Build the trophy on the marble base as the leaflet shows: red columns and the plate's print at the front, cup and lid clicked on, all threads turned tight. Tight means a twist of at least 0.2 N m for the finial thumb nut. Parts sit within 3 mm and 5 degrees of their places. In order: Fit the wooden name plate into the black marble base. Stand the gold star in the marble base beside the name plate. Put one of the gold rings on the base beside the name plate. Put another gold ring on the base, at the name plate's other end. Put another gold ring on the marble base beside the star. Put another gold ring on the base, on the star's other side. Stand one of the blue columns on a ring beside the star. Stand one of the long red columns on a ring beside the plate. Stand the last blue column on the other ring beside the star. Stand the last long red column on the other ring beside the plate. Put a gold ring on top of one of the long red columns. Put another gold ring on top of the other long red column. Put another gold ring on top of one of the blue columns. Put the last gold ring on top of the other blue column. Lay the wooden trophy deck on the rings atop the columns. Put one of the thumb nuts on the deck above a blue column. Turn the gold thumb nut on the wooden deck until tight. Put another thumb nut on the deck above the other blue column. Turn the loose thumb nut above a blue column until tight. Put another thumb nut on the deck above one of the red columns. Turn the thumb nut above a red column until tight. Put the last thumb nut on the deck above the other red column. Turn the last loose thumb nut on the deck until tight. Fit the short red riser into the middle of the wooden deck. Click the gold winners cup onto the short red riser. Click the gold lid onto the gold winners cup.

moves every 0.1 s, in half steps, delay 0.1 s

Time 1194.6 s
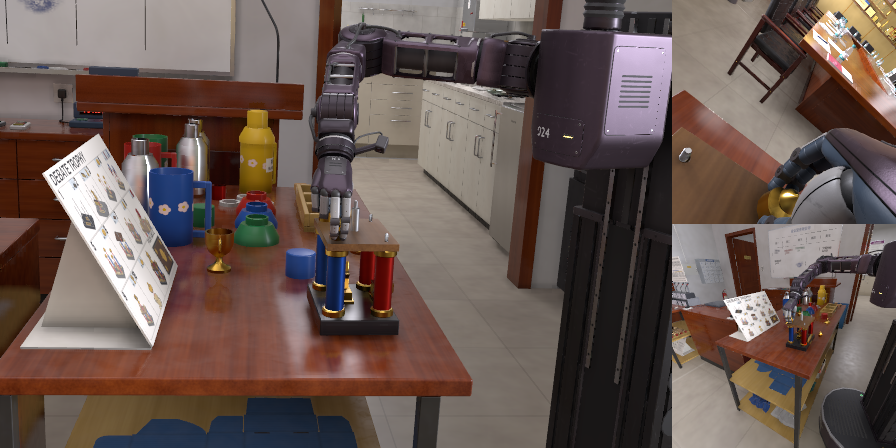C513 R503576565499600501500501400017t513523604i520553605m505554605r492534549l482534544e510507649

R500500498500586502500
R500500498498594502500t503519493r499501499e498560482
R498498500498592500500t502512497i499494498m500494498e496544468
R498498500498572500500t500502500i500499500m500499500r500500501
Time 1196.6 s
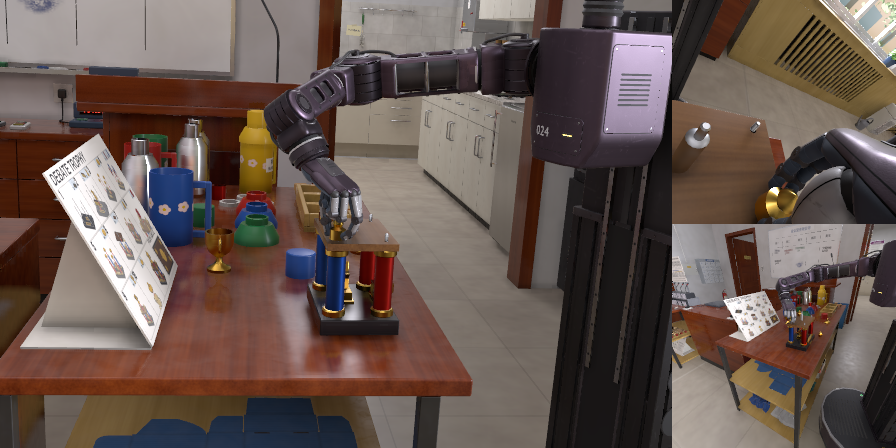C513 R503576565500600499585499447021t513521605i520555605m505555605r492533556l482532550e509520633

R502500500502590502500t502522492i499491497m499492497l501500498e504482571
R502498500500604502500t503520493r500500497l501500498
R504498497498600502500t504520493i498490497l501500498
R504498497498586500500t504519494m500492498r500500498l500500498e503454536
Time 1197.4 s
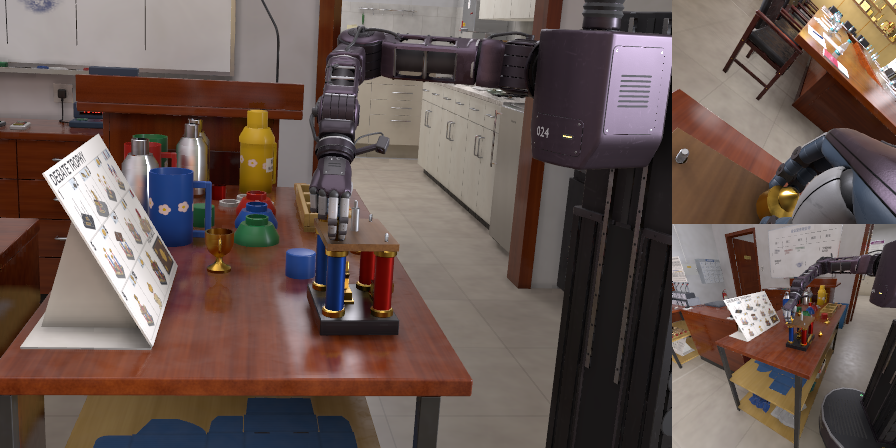C513 R502576565499600501496501400017t512524604i520554605m505553604r492533551l482533546e510508649

R502498498498578500500
R502498498500592500500
R502498498500592502500t503512496i499494498m500496498e492524461
R502498498500572502500t500502500i500499500m500499500l500500501
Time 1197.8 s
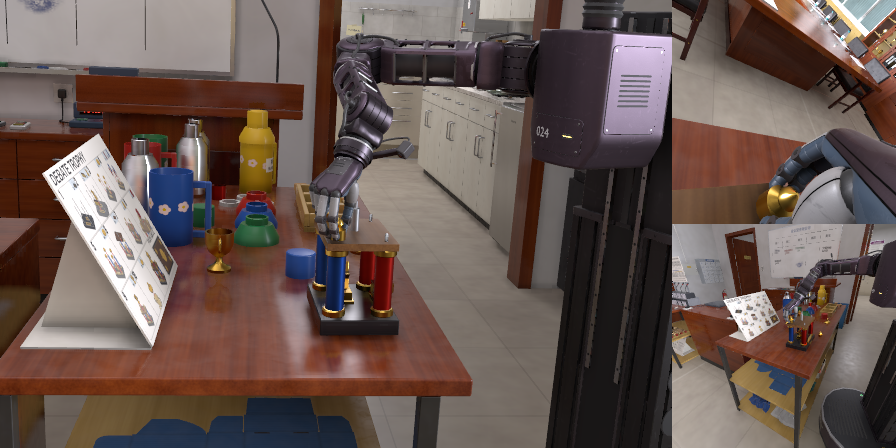C513 R502576565501600500437501422017t512524604i520554605m505553604r492534549l482534543e510513648

R502498498500528502500t500498500i500502500m500502500r500500501e496494480
R502498498500462500500t500497500i500504500m500504500
R502500500502414500500t501497500i500504500m500504500e506470542
R502500502502404500500i500502500
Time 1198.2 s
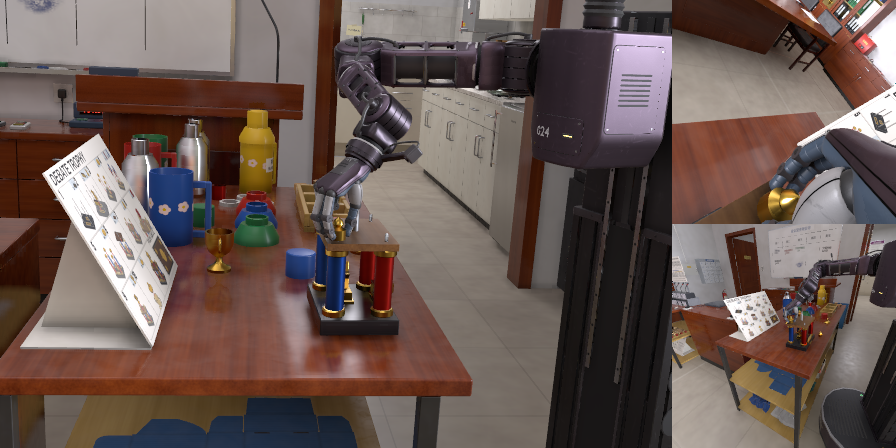C513 R503576564500600500424500435023t511521604i520556605m504556605r492534549l482534544e509513645

R502500500500410500500m500502500r500500501l500500501
R502498498500420500500t501499500i500501500r500499504l500500502
R500496498498430500500m501502500l500500503
R500498498498436500500m501501501r500500503e500514498
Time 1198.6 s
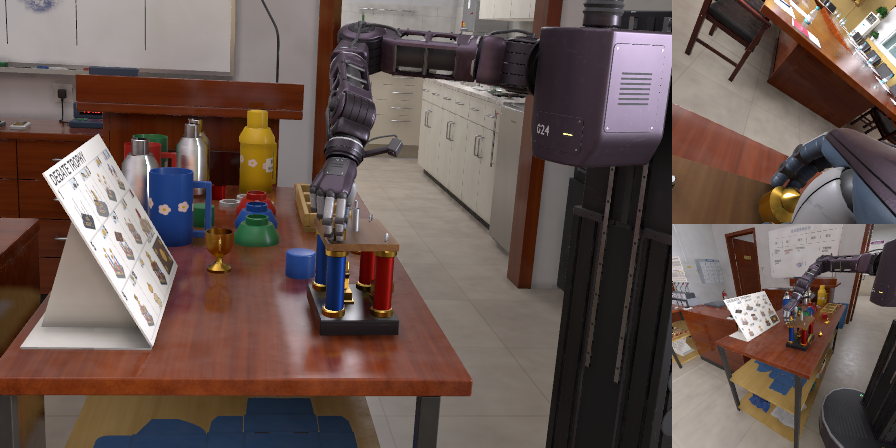C513 R503576565500600501479501402027t512519604i520559605m504559605r492534551l482534545e510505648

R500498498500434500500r500501503l500500502
R502498500502418500500r500500502
R504498499500400500500t500505500i500497501m500495500l501499502e495570462
R506500499500390500500m500494500
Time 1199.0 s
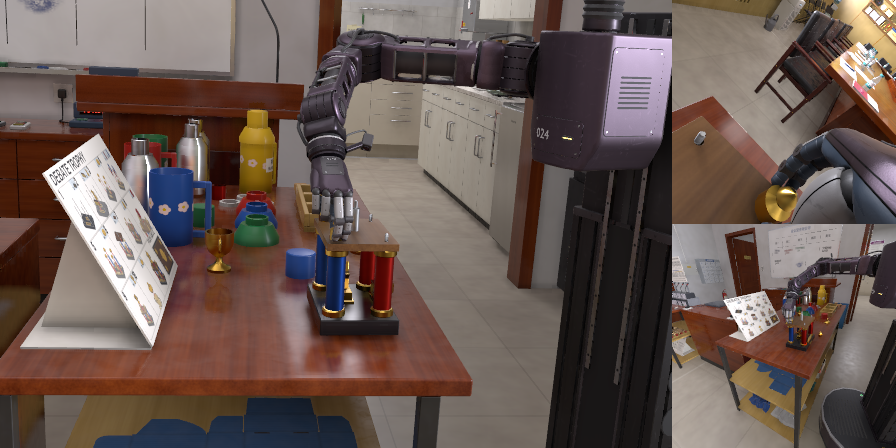C513 R502576565499600501530501404029t512519604i520559605m505560606r492534555l482534548e510512646

R506502499500392500500t500505500i500496500m500494500e497530421
R505500497500428498500m500498499
R504498499500476500500t501510497i500495498m500495497r500501499l500500499
R502500502500532502500t501519494i499492498m499493497r500500497l500500498e500488529
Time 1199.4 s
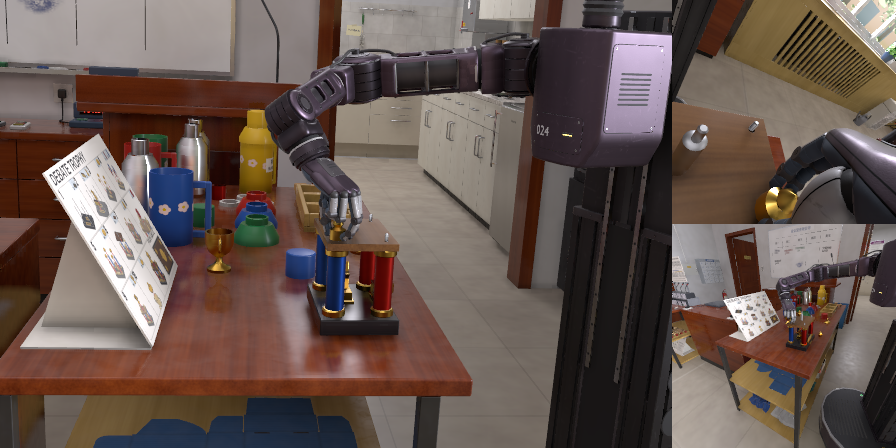C513 R503576564500600500584499446021t513521605i520556605m505555606r492533555l483533550e509520633

R502500500500578502500t501522492i499492497m499493497
R502498500500602502500t501514496i499495499m500495498r500500498l500500498
R502500498500604502500t501514496m500494498r500500498l501500498e506460560
R502498498500592500500t502516495i499493498m500492497r500500498
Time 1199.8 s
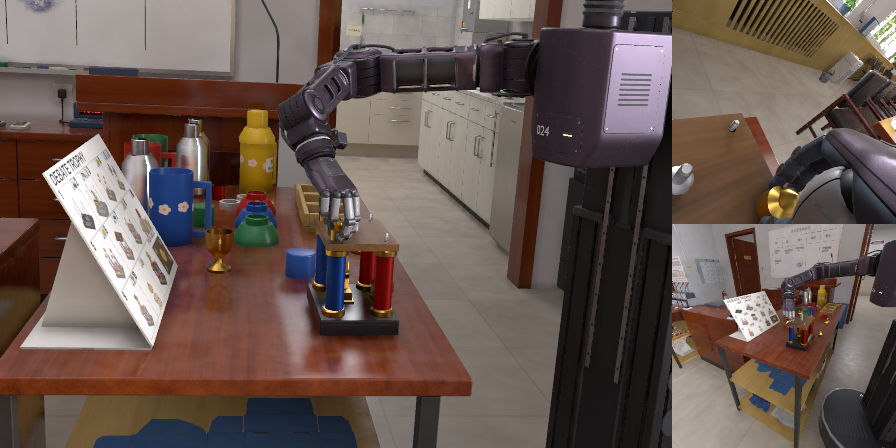C513 R503576565499600500560501420018t512524604i520554605m505555605r492533553l482533548e509517643

R502498498498578500500t502518494i499492498r500500498l500500498
R502500498498568500500t502519494m500491497r500500498e502470512
R502500500500572498500r500500498l500500498e502502512
R502500500500578498500r500501498l500501499
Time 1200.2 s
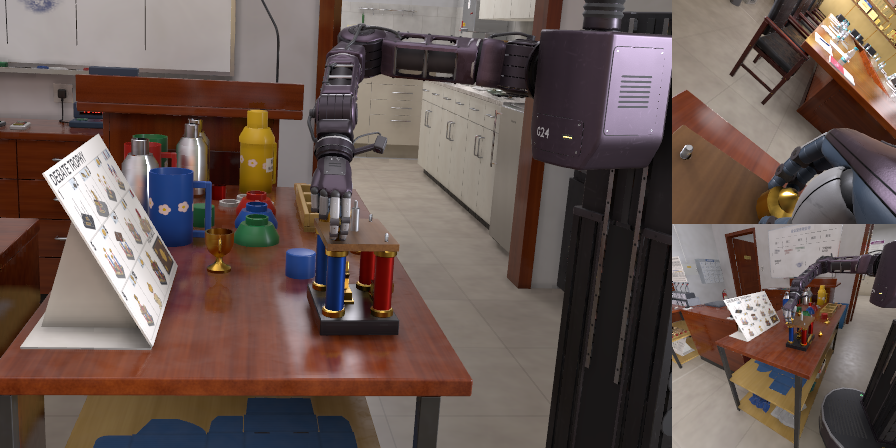C513 R503576565499600500496500400018t512524604i520554605m505555605r492533550l482533545e510508649

R502500498500584500500
R500500498500594502500
R500498498500596502500t502512496i499495498m500494497
R500498498498576502500t500503500i500499500m500499500e494518458
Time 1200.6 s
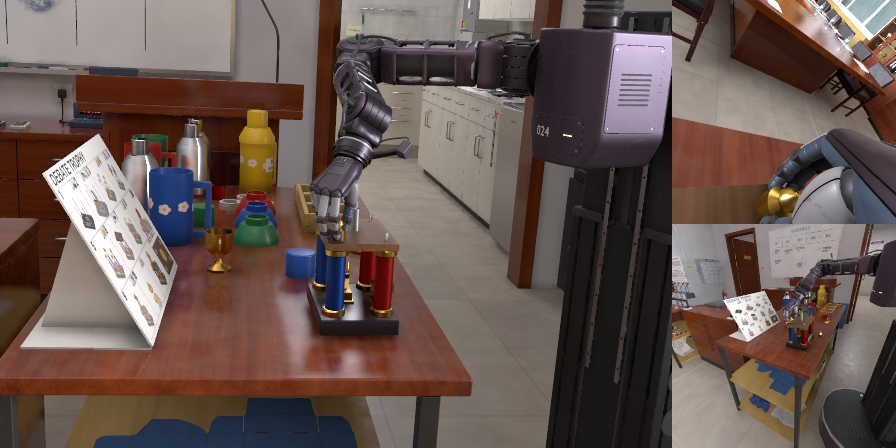C513 R503576565500600500439500420018t512524604i520554605m505555605r492534548l482534544e510513648

Rt500499500i500502500m500502500
R502500500502468500500t500497500i500504500m500504500e502480518
R502500500504418499500t501497499i500505500m500505500
R502500502502404500500m500503500
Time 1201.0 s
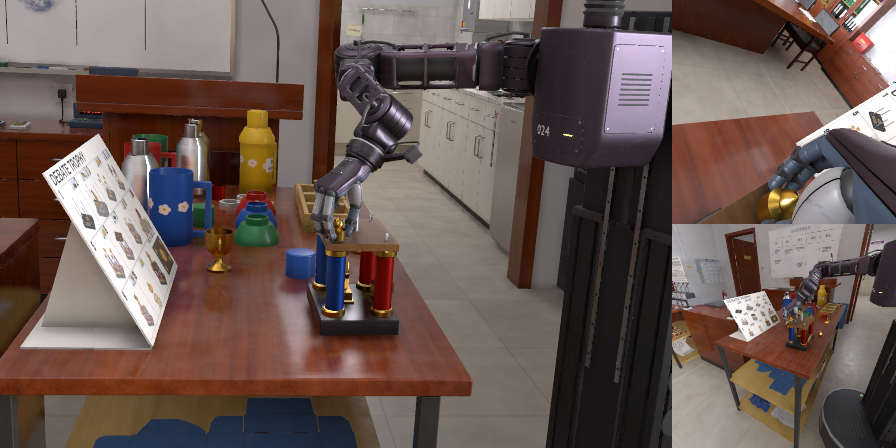C513 R503576564500600500423500436023t511521605i520556605m505557605r492534548l482534544e510514645

R502500502500406500500t500499500
R502498498500416500500i500501500r500499503l500500501
R499496496500426500500t501500500
R499496496500434500500t501500500l500499504
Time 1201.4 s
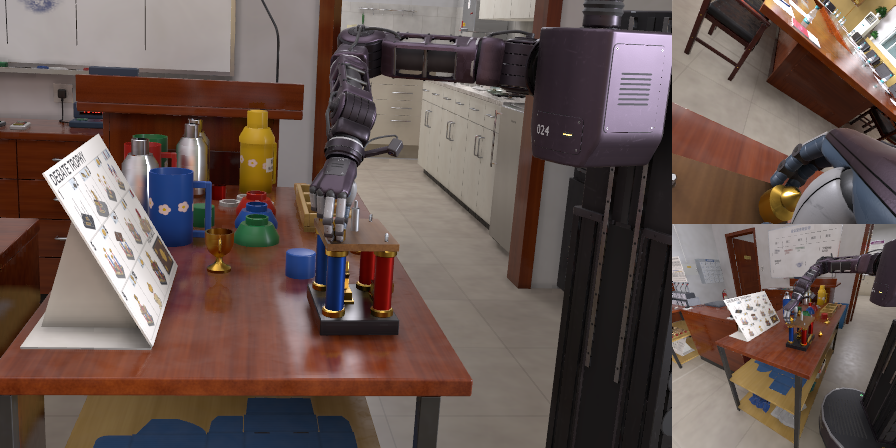C513 R503576565500600501479501402028t512519604i520559605m505560605r492534549l482534544e510507649

R500498498498432500500r500500502
R502500500500416500500e500580490
R504500499500400500500t500504500i500496500m500495500r499501504l500500503
R504500501500390498500
